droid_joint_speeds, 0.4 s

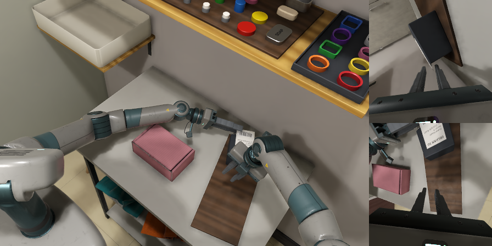R joints 100 47 -102 105 -75 69 -125, 598 -189 156, 0 31 -95, -1 -95 -31, 28. L joints 56 14 -60 59 -60 28 -1, 839 -86 91, 46 -87 -20, 22 33 -92, 30. Torso joints 678. Base. Camera 32 -363 1142, 51 35 -78, 62 -78 6

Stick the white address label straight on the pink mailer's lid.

[0.00, 0.00, 0.00, 0.00, 0.00, 0.00, -0.01, 0.78, 0.00, -0.01, 0.00, -0.01, 0.00, 0.00, 0.00, 1.00, 0.000, 0.000, 0.000, 0.000]
